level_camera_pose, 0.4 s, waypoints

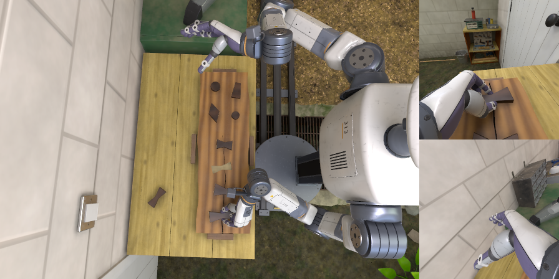R -39 695 367, -83 45 -34, -38 -1 92, 96, tips 15 -12 123, 21 106 124, 4 106 125, -13 107 122, -28 104 102. L 61 1062 -105, -56 83 -9, -15 1 99, 7, tips 16 -29 124, 16 -57 126, 6 -45 63, -10 -43 56, -22 -42 51. Base. Camera 1974, 1 98 17, 100 -1 0
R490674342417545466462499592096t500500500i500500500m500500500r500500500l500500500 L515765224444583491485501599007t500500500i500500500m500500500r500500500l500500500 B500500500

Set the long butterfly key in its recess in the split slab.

L515761225445583495485496599021t501507500i499487499m500502506r500502504l500503504
